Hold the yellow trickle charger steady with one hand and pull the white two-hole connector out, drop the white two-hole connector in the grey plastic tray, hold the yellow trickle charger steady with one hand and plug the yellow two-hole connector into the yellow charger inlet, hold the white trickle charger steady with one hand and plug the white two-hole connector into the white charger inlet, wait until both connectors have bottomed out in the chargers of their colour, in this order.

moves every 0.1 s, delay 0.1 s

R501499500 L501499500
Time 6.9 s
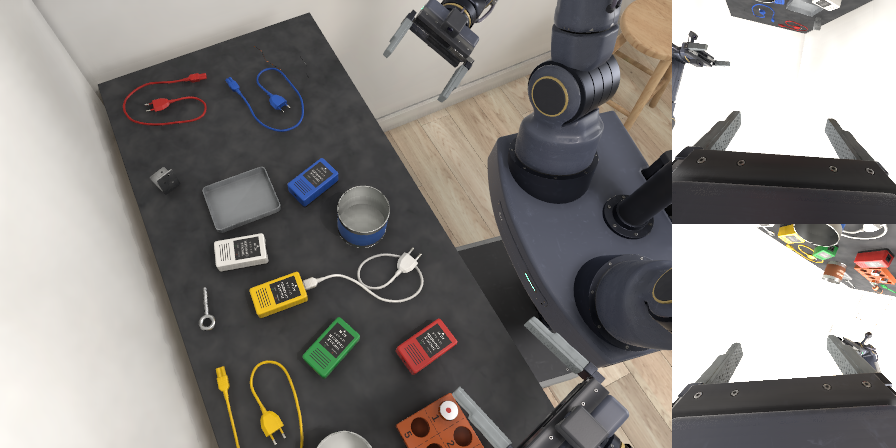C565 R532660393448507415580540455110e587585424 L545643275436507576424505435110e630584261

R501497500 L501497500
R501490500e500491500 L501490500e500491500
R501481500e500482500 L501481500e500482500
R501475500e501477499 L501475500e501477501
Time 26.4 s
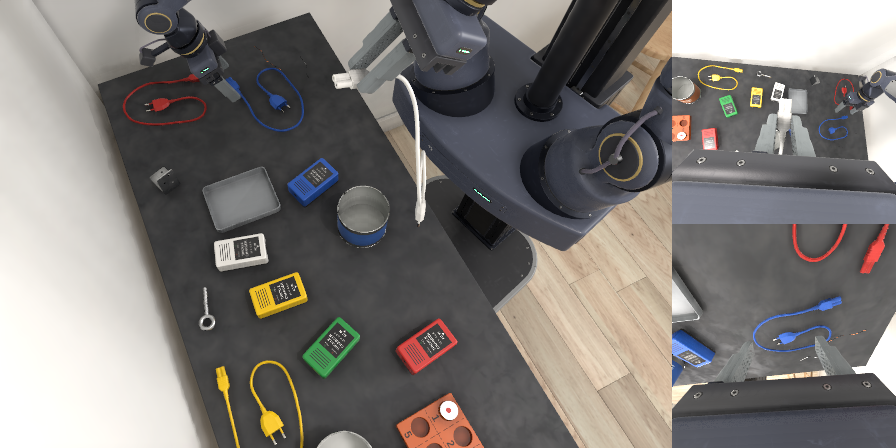C565 R442700425532594513463500593080e480592426 L505600343442582495466481592018e614563366

L470485542506502502500e471505516
L467494543507502501500e466507518
R501499500 L465505543506502500500
L465514539505502499500
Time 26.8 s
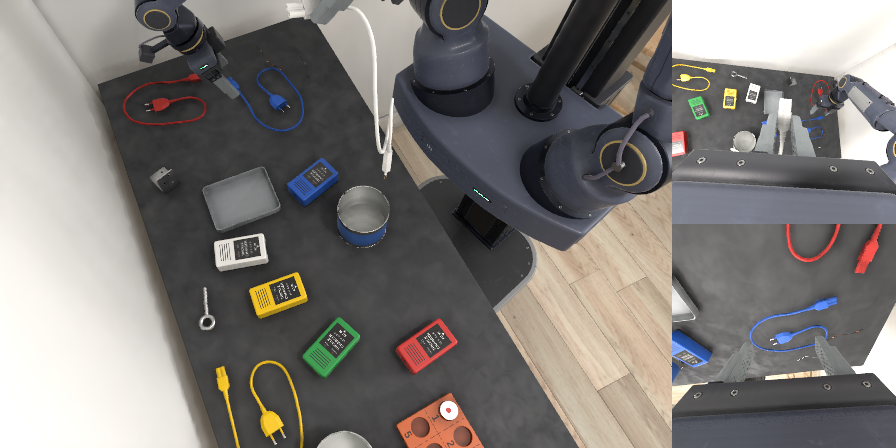C565 R441700426532594513463500593080e480592427 L491595360441581504468473591018e603565372

L467524533504501498500
L469534526503501498500
L473542519501500498500
L477546511499499497500e474512506
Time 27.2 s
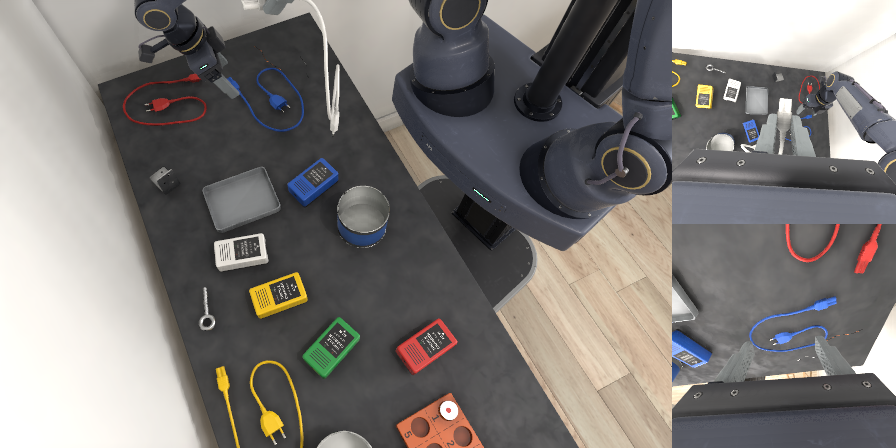C565 R441700426532594513463500593080e480592427 L477607373444583508469470590018e588570378

L480550505498499497500e474513506
L484550500498499497500e476514507
L486552497497499496500e476516509
L488552495497499496500e475517509
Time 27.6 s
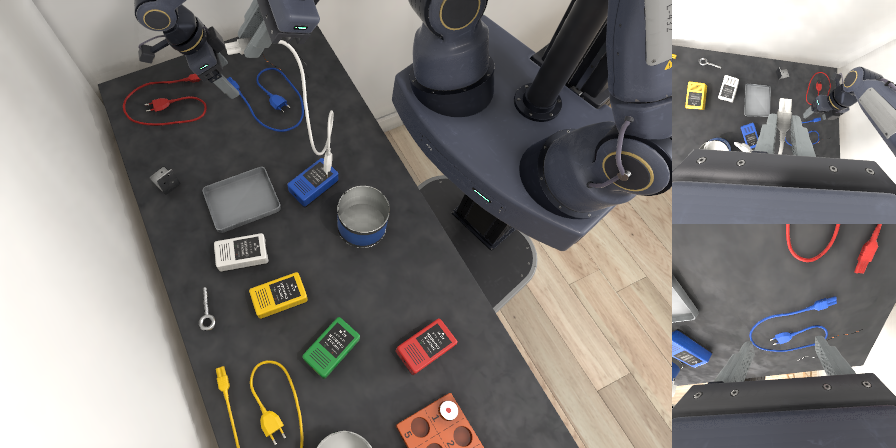C565 R441700426532594513463500593080e480592427 L468629375449586505466474590018e578576381

L488554494496499496500
L488553494496499496500
L488552495496499496500
L488553495497499497500
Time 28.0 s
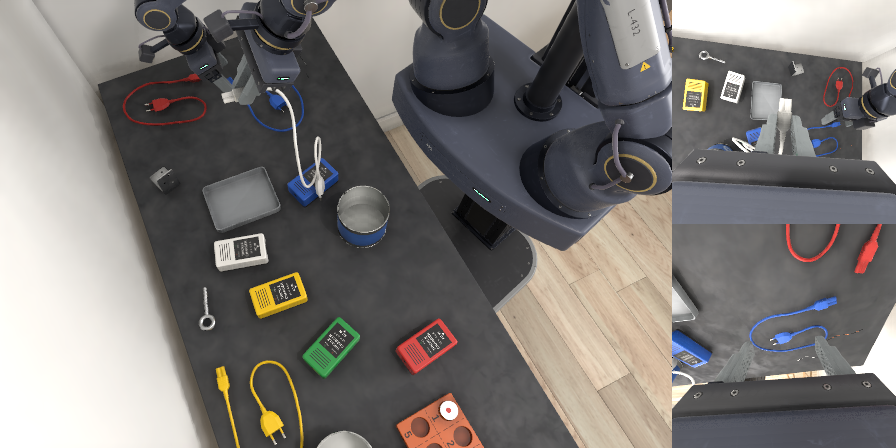C565 R441700426532594513463500593080e480592427 L462652373454589500463482591018e567583384

L488552495497499497500e473530507
L488552494496499496500
L487552495496499496500
L487552495496499496500
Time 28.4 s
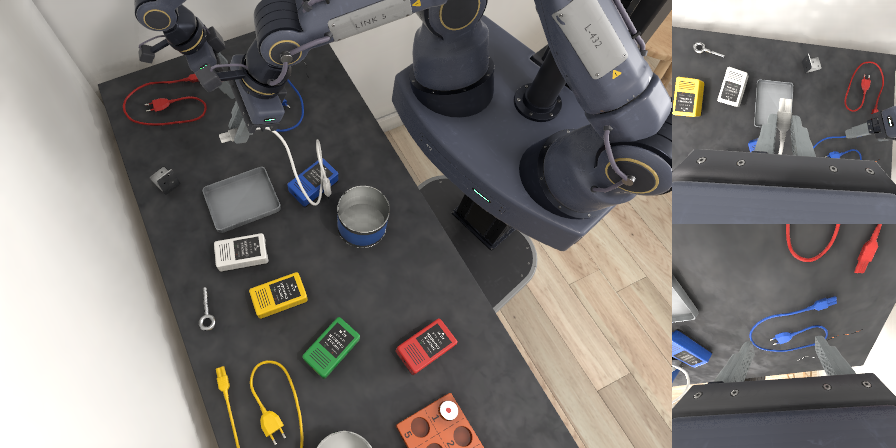C565 R441700426532594513463500593080e480592427 L456674371460591494461489591018e555595387

L488553495497499496500
L488552495497499497500
L488551495497499497500
L489549495496499497500
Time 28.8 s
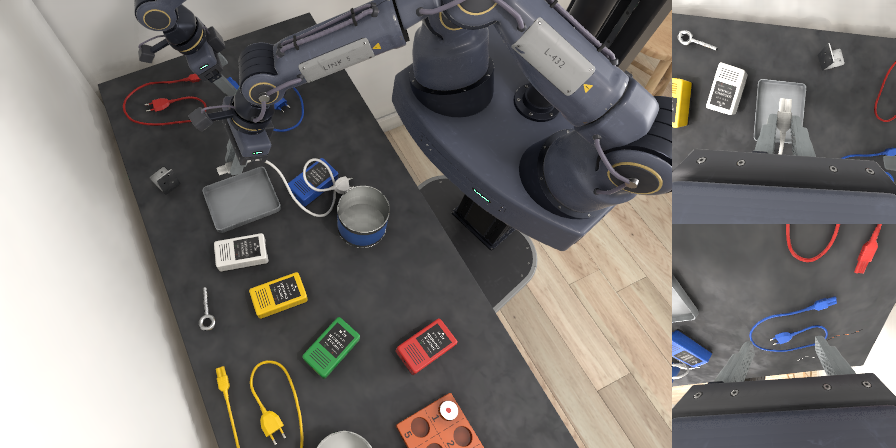C565 R441700426532594513463500593080e480592427 L450697368465593489459496591018e544611386

L491541495497499497500e483542496
L493529497498499499500
L497516499499500499500
L500506500
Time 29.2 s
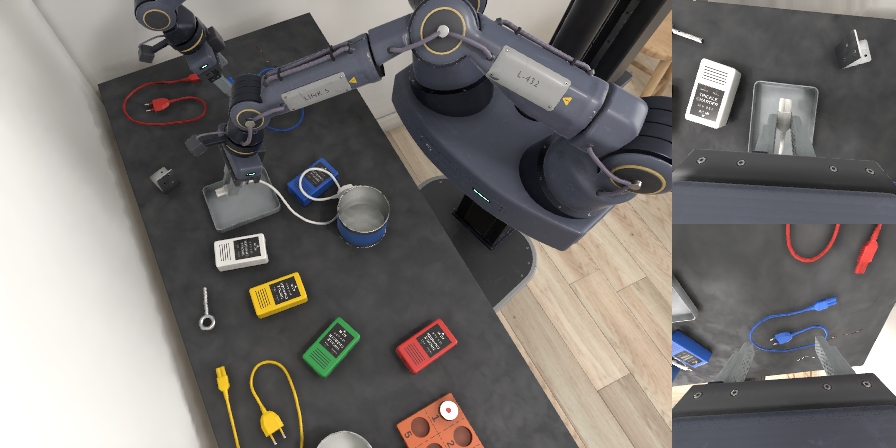C565 R441700426532594513463500593080e480592427 L446713367469594484457501590018e537627385

L501500500500500500500
L501499500
hold
L502503499
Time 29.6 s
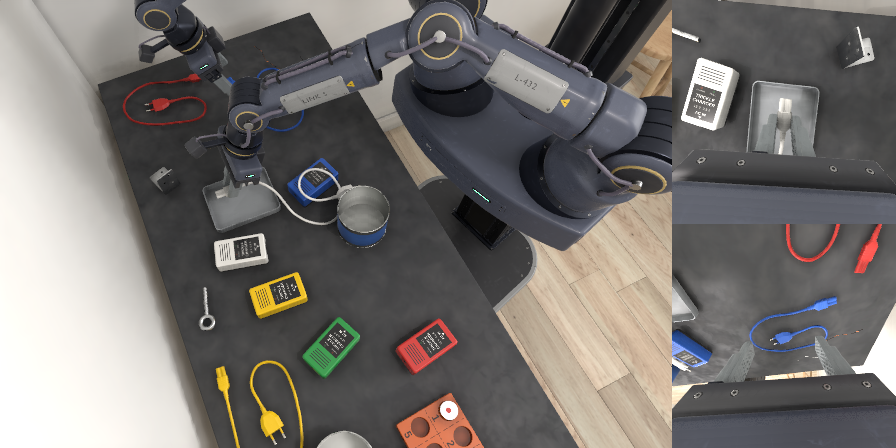C565 R441700426532594513463500593080e480592427 L446714367470594484457501590018e537629384

L502511500
L502518500
L502520500
L502519500
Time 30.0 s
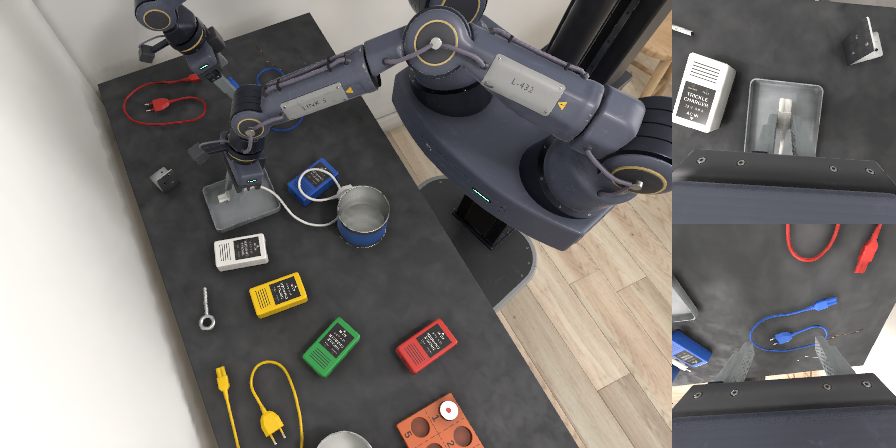C565 R441700426532594513463500593080e480592427 L446720367470594484457501590018e536632384

L501516500
L502511500500500500526
L501504500
hold
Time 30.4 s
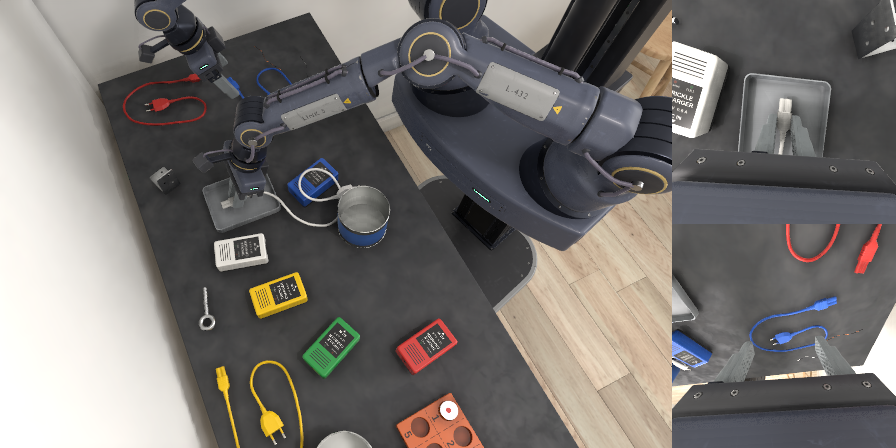C565 R441700426532594513463500593080e480592427 L446726367470594484457501590018e535637383

hold
L502499499
hold
hold
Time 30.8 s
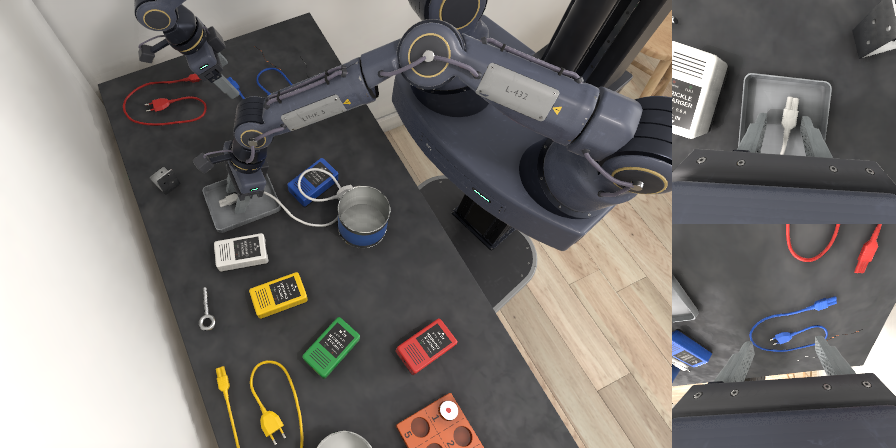C565 R441700426532594513463500593080e480592427 L446726367470594484457501590044e535637383

hold
L501490500
L502481499
L508470493500504500500
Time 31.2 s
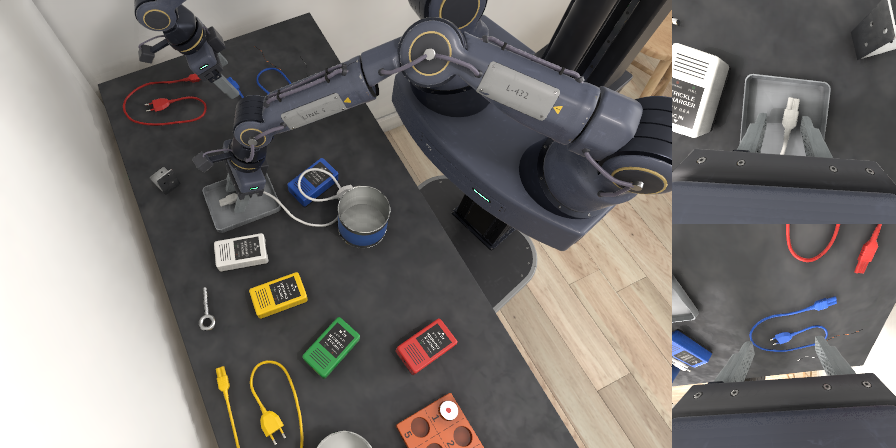C565 R441700426532594513463500593080e480592427 L446724367469594484457501591044e535636383

L515466486499508499500
L522472479499513499500e509459495
L527483474499516498497
L530491471498518498500
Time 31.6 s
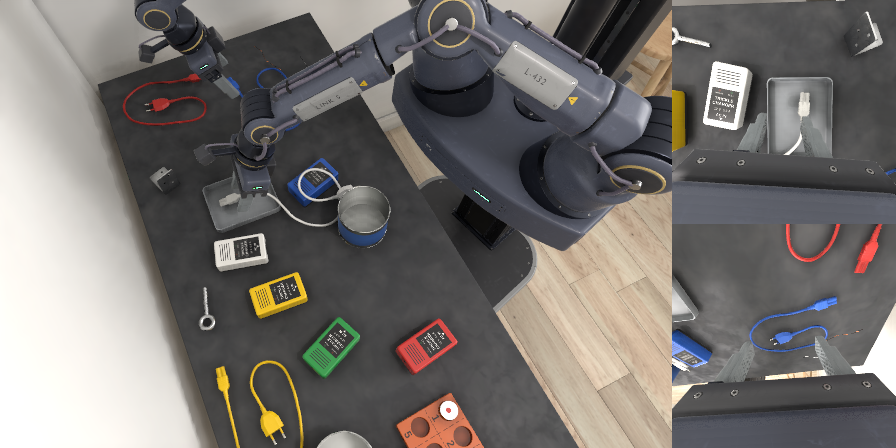C565 R441700426532594513463500593080e480592427 L453712360469594488471502596044e538621383

L530492471498518499500
L530493471498518499500
L529493472498518499500
L530493472498518499500
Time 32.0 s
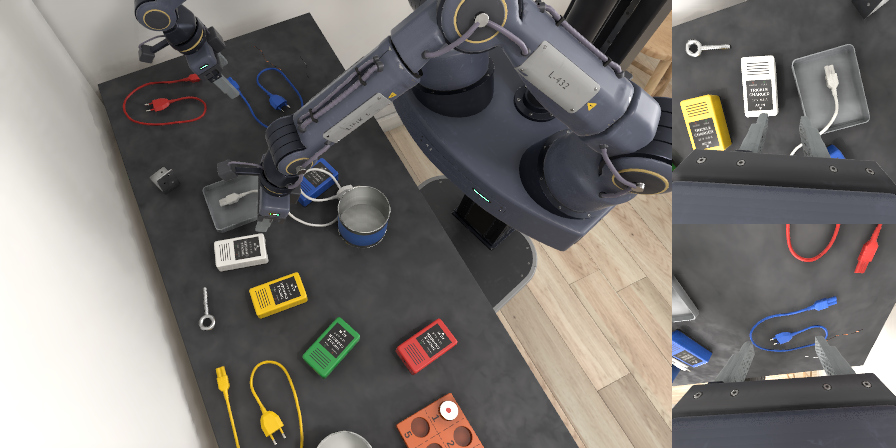C565 R441700426532594513463500593080e480592427 L465709348468594494497505600041e541605372

L531493472498518499500
L531493471498518500500
L529494472498518500497e512481457
L530493471498518500500e514483456
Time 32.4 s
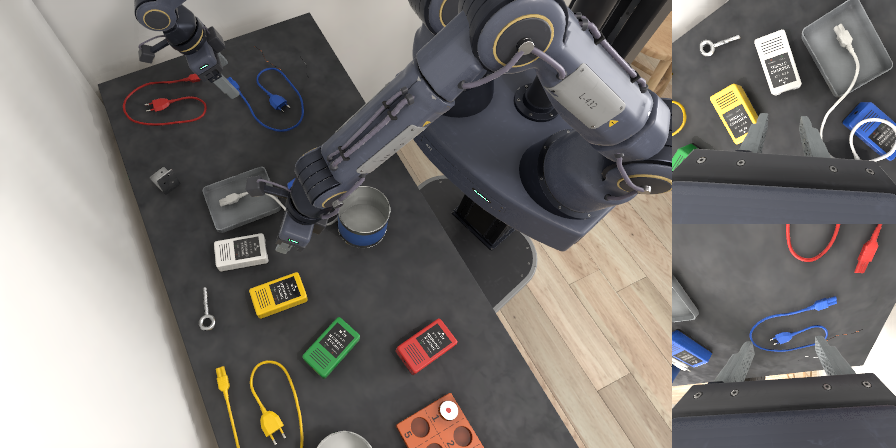C565 R441700426532594513463500593080e480592427 L477707337467594501523508597041e546593354

L530493472499518501500e517485455
L530493471499518501500e519487454
L530493471498518501500e522490454
L529493472498518502500e524492456
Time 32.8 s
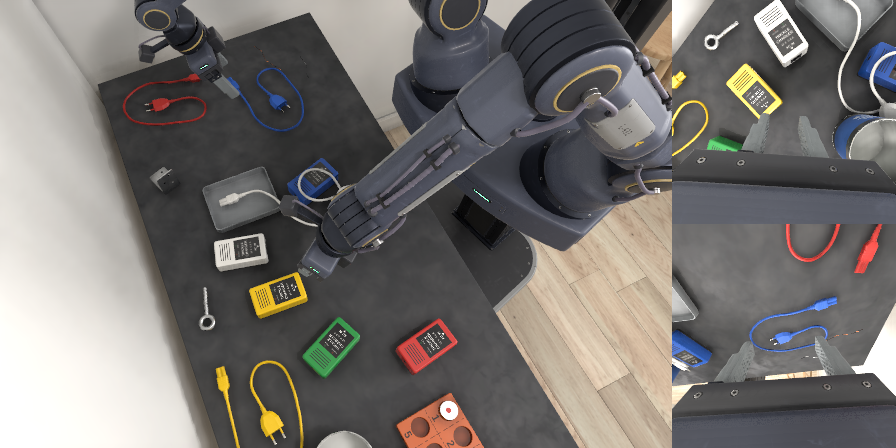C565 R441700426532594513463500593080e480592427 L489704325467594507548510587038e553586335

L529494472498518502497
L529493472498517502500
L527494475498516503500
L521495480499513502500
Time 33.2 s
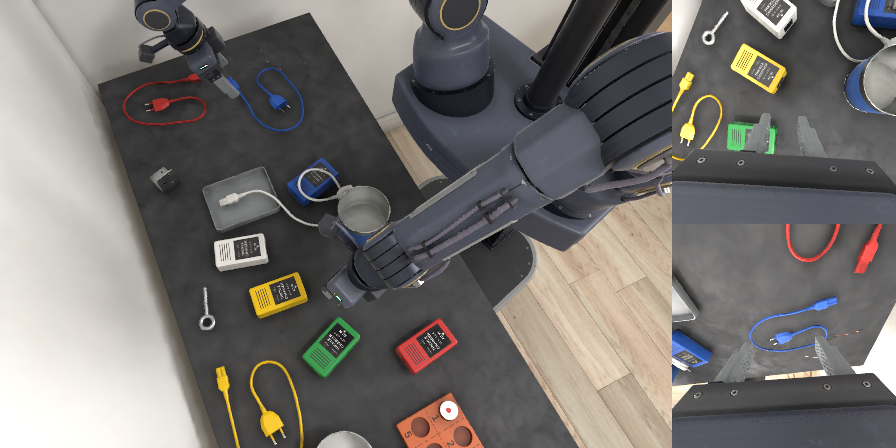C565 R441700426532594513463500593080e480592427 L501701313466593513568515572035e565583317

L514496486500508501500
L508498493500504501500
hold
hold
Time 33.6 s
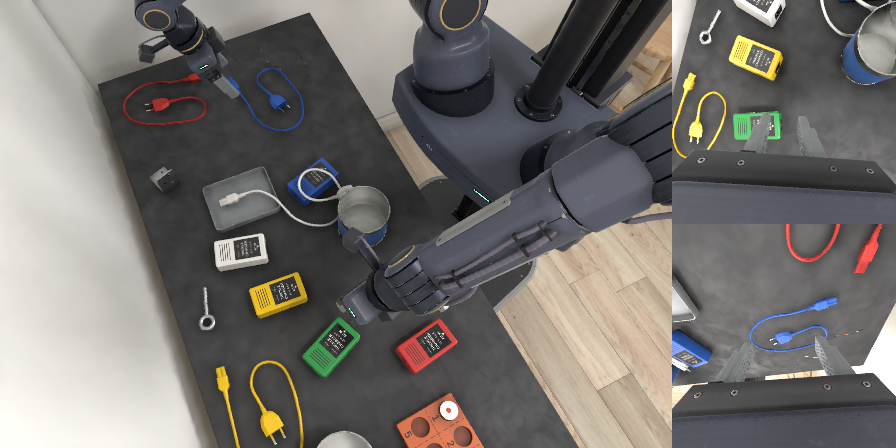C565 R441700426532594513463500593080e480592427 L506700308466593516575517564035e572583309

hold
B501501495
B505504482
B509509465
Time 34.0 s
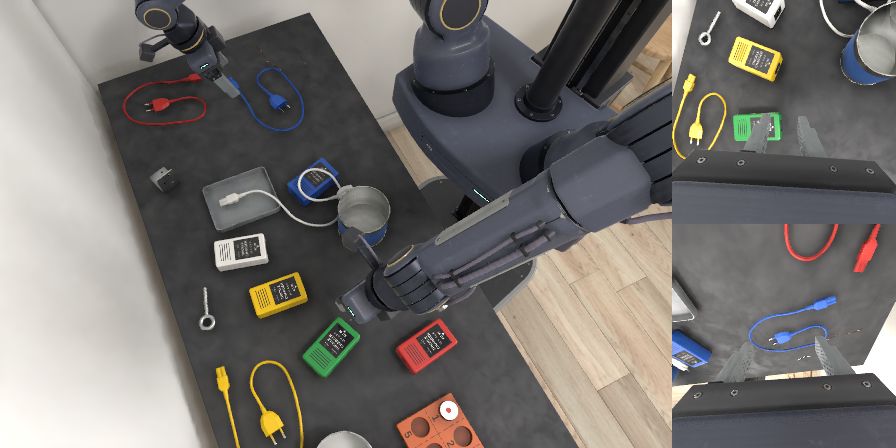C565 R442700427532594512464500593080e480592427 L505700309466593517576517563035e572583309

B513512450
B516514439
B517515437
B515514442
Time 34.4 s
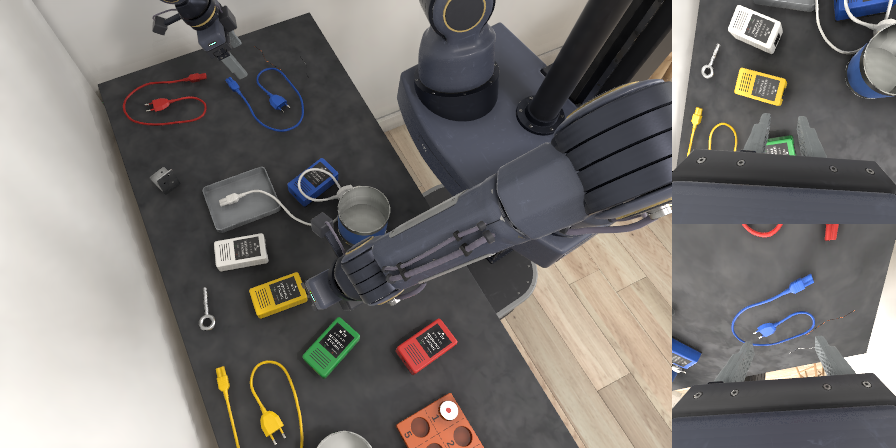C565 R447700442534594508479500598080e484592435 L491700315469593522585517551035e559583305

B512511454
B508507470
hold
hold
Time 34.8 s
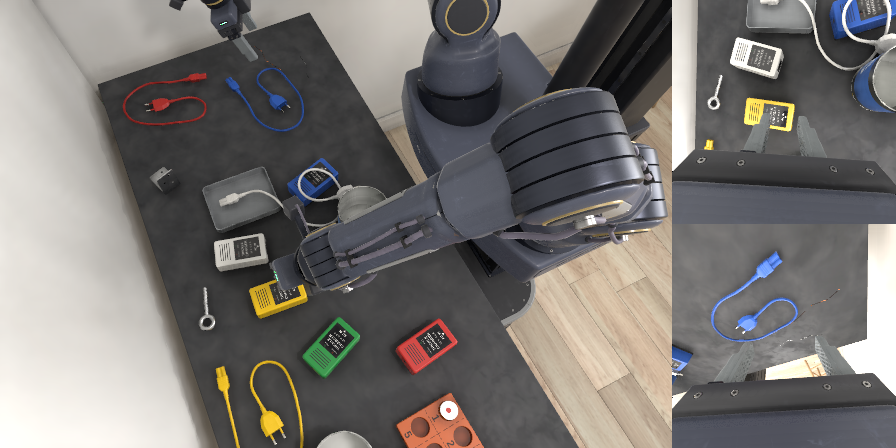C565 R452700452534594503490500600080e490592442 L481700321472593525590516541035e546583303

hold
L501499500
hold
hold
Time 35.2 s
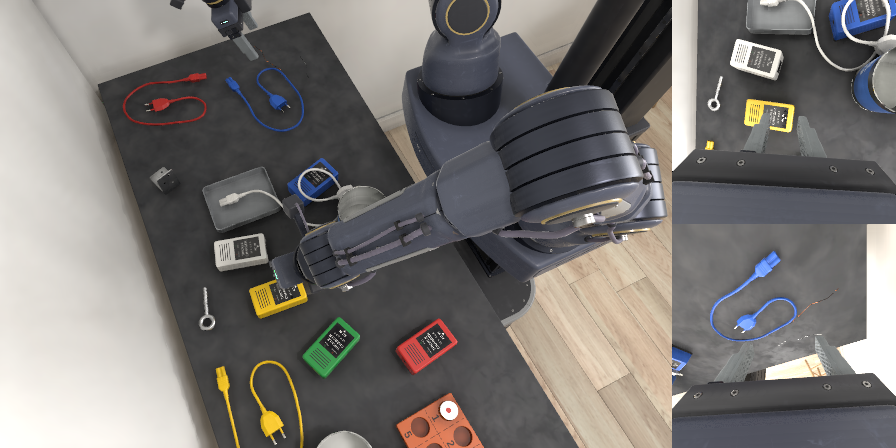C565 R452700452534594503490500600080e490592442 L481700321472593525590517541035e545583303

hold
L497502494
L491505486
L485508477
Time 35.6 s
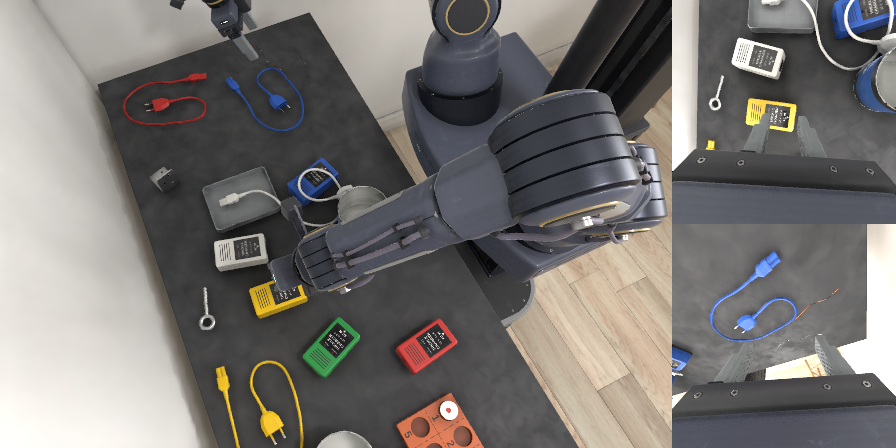C565 R452700452534594503490500600080e490592442 L480701320472593525590517541035e545583303

L479511469
L476513464
L474514462
L474514463
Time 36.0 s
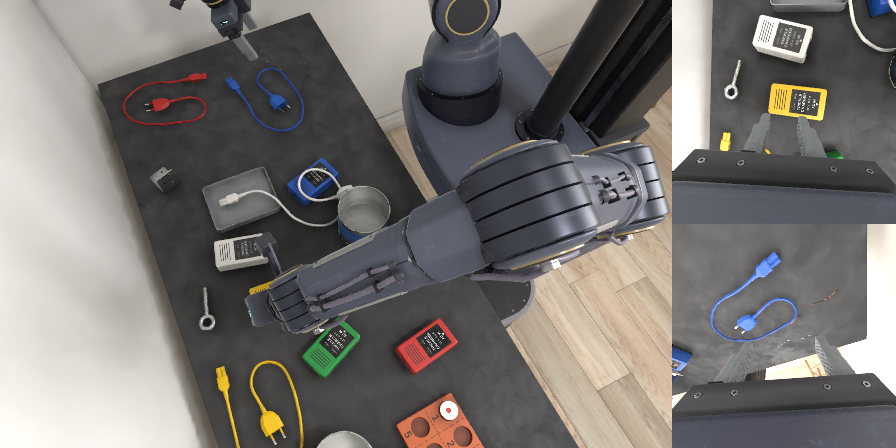C565 R452700452534594503490500600080e490592442 L471706306472593525590516541035e540591297

L473514462
L473514461
L473514462e483534491
L475513465
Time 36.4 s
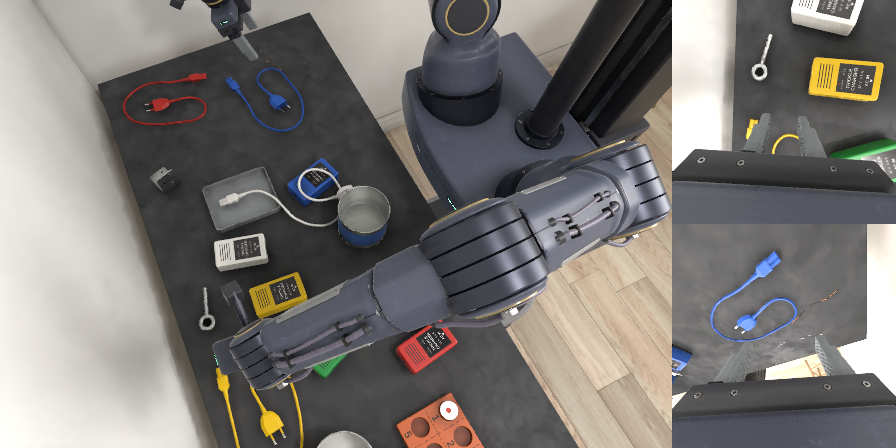C565 R452700452534594503490500600080e490592442 L459712290472593525590516541035e534604290

L478511469
L484508476
L489506483
L495502492
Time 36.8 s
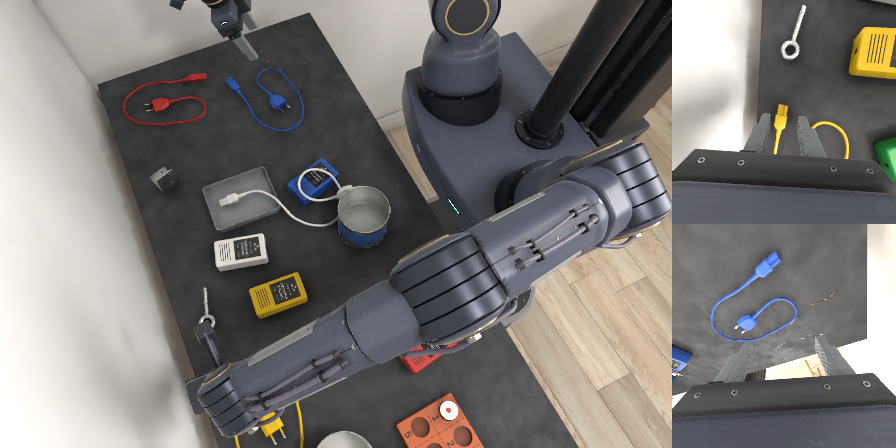C565 R452700452534594503490500600080e490592442 L450717278472593525590516541035e528617287

hold
hold
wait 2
L501499500500499500500
L501503499
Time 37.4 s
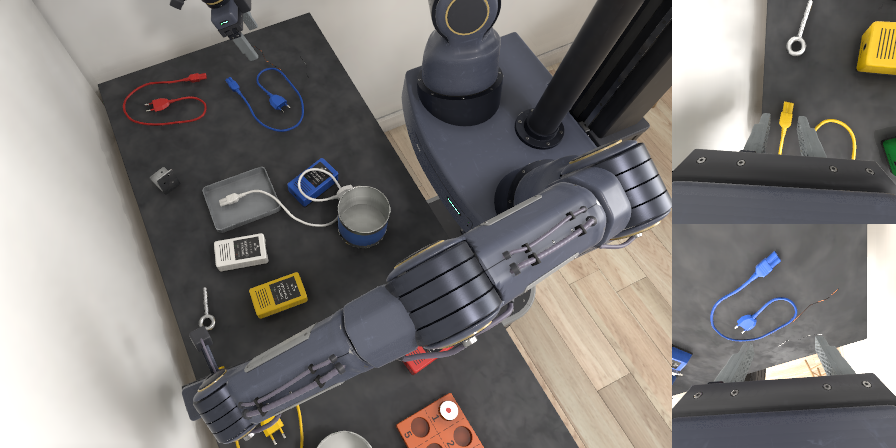C565 R452700452534594503490500600080e490592442 L449717277472593525590516541035e527620286

L501510499
L501515499
L501516499
L502514499
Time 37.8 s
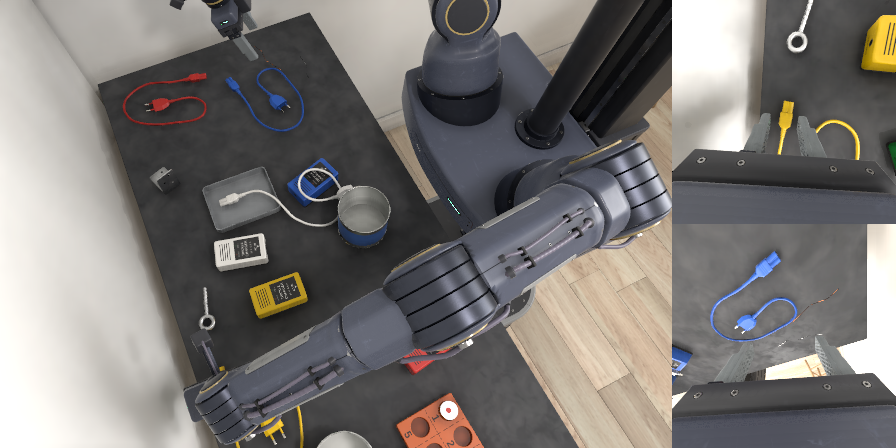C565 R452700452534594503490500600080e490592442 L449721277472593525589516542035e527622286

L502512500
L501509500
hold
hold
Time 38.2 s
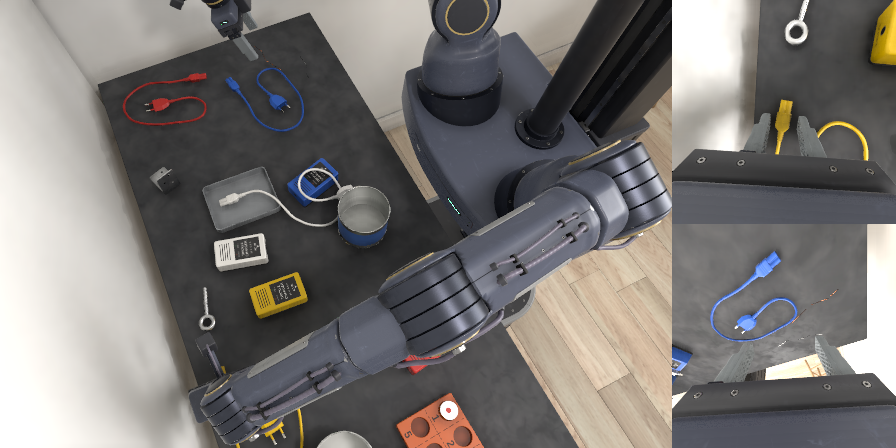C565 R452700452534594503490500600080e490592442 L449727277472593525589516542035e526626285

hold
L501501500500500500488
L501503500500500500465
hold
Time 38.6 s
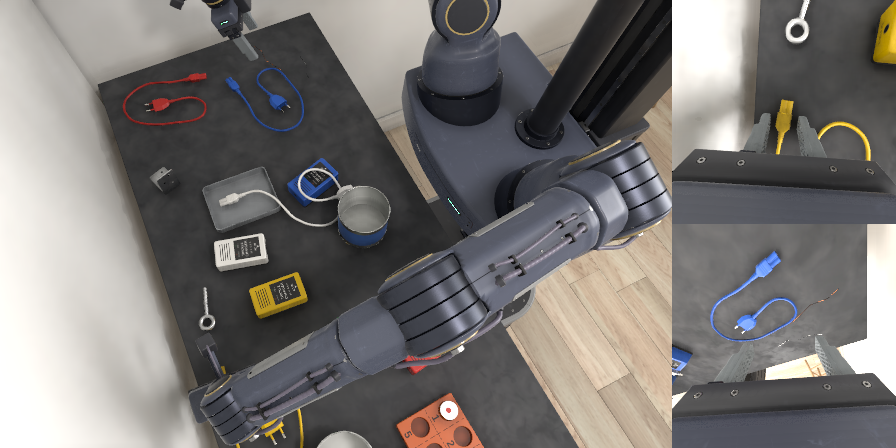C565 R452700452534594503490500600080e490592442 L449727276472593525589516542035e526627285

hold
hold
hold
hold
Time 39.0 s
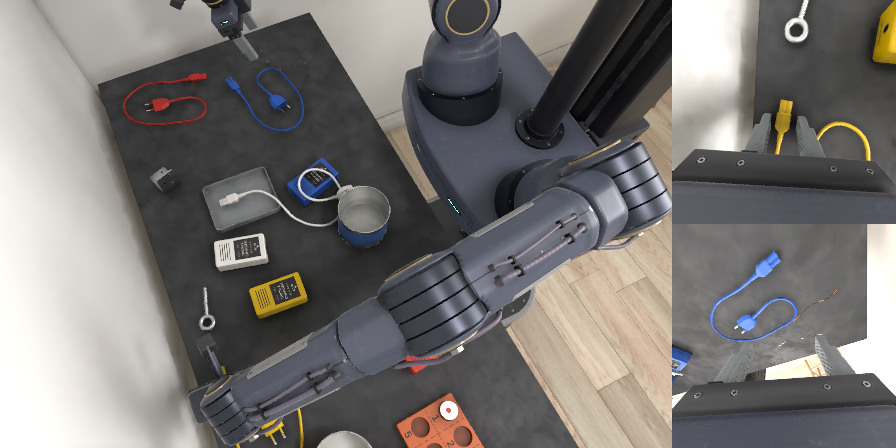C565 R452700452534594503490500600080e490592442 L450727277472593525590516542026e526627285

hold
hold
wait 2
R502500491 L501491500
R503501481500499500500 L502480500500499501500
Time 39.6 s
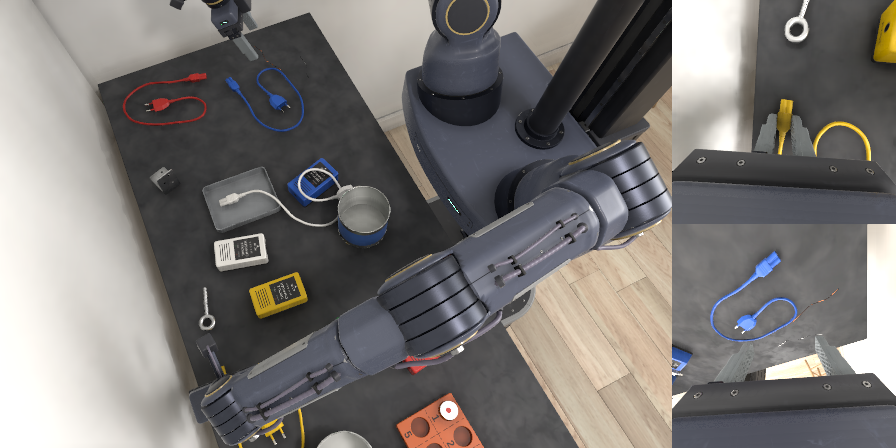C565 R452700452534594503490500600080e490592442 L449727276472593525590516542019e526627285

R505502468500498500500 L503465500499497501500
R507503459500497500500 L506453501498495501500
R508504452500497501500 L508447502497493501500
R507505450500497501500 L509446502497492502500
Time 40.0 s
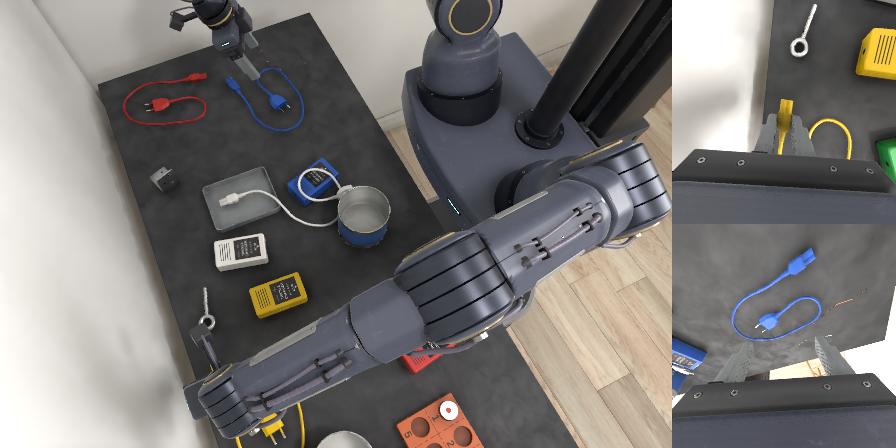C565 R454702438534594505487500599080e489591437 L451712277469593521587519546019e529615287

R507505447500497500500 L509444502497491502500e518456518
R507505448500497500500 L509445502498491502500e518460519
R507505448499497500500 L508445502498491502500e520463519
R508505447499497500500 L509444502497491503500e522465519
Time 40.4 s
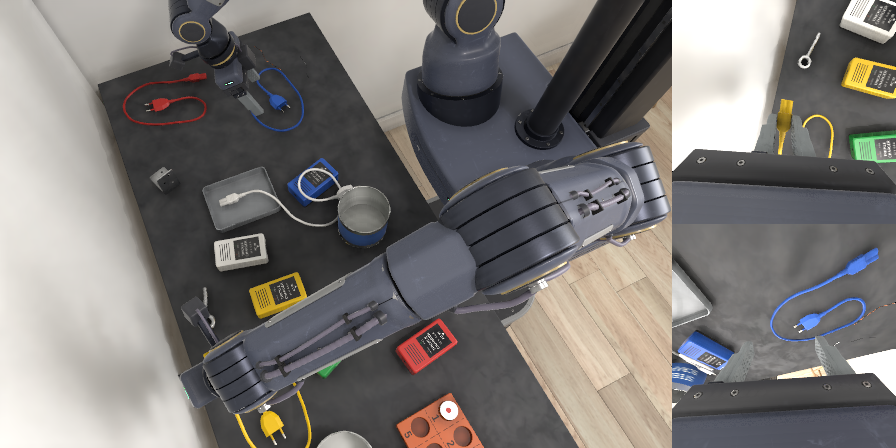C565 R457704415534594506483499598080e488591428 L454689278464592513579523556019e537596294

R508505449500497500500 L509446502497492503500
R507504448500497500500 L509444502497491503500
R507504449500497501500 L509445502498491503500
R507505449499497501500 L509445502498491503500
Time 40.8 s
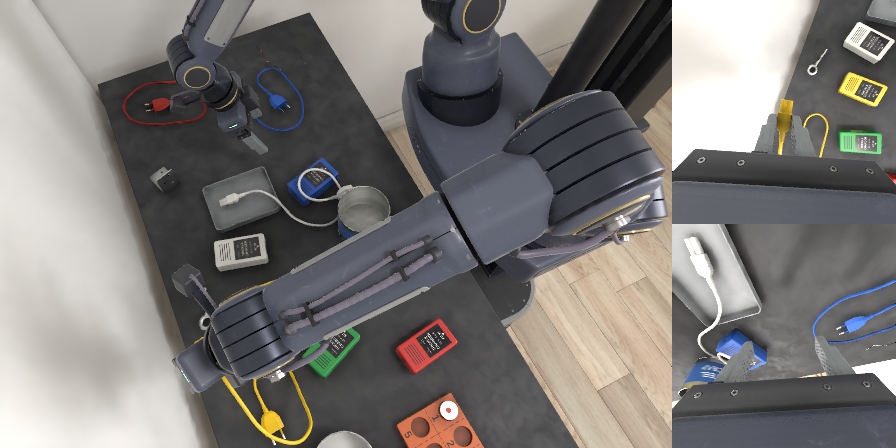C565 R460706393534594508478500598080e486593416 L457666278458591504570529565019e548582301

R507505449499497500500 L509445502498492504500
R507505448500497500500 L508444503498492504500
R507505448500497500500 L509444502498491504500
R507505448500497500500 L509443502498491504500e520487516
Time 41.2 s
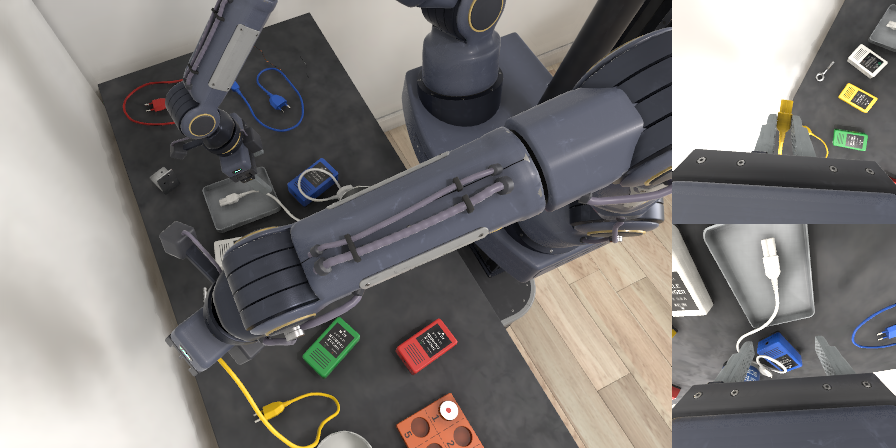C565 R462709372533594509474499597080e486597404 L461642279453588496560535572019e559573308

R507505449499497500500 L510445504498492504500
R507505450499497500500 L510446506499492505500
R507505448499497501500 L513446509500491505500
R508505448500497501500 L516448513501491505500
